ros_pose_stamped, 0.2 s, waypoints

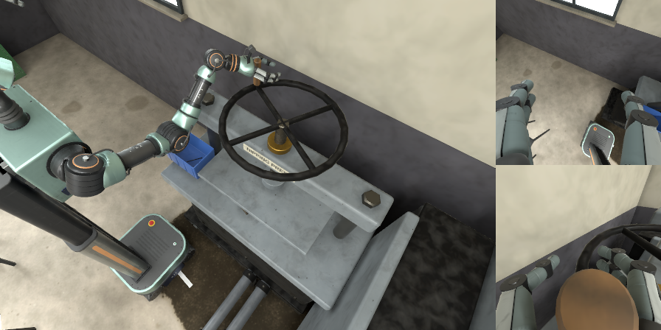R 795 -375 557, 70 -64 -32, -67 -74 1, 56, tips 0 -37 145, 12 37 147, -12 36 147. L 306 489 740, 56 28 -78, 41 -91 -4, 126, tips 0 75 145, 12 -74 147, -12 -74 147. Camera 65 -826 1247, 41 33 -85, 62 -78 0
right_pose: {position: {x: 0.7946, y: -0.3746, z: 0.5565}, orientation: {x: 0.759, y: -0.290, z: 0.543, w: 0.211}}
right_gripper: {position: 0.0562}
right_thumb: {thumb_x: 0.0000, thumb_y: -0.0373, thumb_z: 0.1454}
right_index: {index_x: 0.0115, index_y: 0.0366, index_z: 0.1467}
right_middle: {middle_x: -0.0115, middle_y: 0.0356, middle_z: 0.1469}
left_pose: {position: {x: 0.3056, y: 0.4894, z: 0.7398}, orientation: {x: -0.922, y: -0.192, z: -0.324, w: 0.087}}
left_gripper: {position: 0.1261}
left_thumb: {thumb_x: 0.0000, thumb_y: 0.0751, thumb_z: 0.1454}
left_index: {index_x: 0.0115, index_y: -0.0741, index_z: 0.1465}
left_middle: {middle_x: -0.0115, middle_y: -0.0741, middle_z: 0.1465}

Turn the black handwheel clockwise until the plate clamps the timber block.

right_pose: {position: {x: 0.8153, y: -0.3935, z: 0.5568}, orientation: {x: 0.770, y: -0.291, z: 0.531, w: 0.202}}
right_gripper: {position: 0.0569}
right_thumb: {thumb_x: 0.0000, thumb_y: -0.0374, thumb_z: 0.1453}
right_middle: {middle_x: -0.0115, middle_y: 0.0357, middle_z: 0.1468}
left_pose: {position: {x: 0.3048, y: 0.4853, z: 0.7414}, orientation: {x: -0.922, y: -0.191, z: -0.324, w: 0.088}}
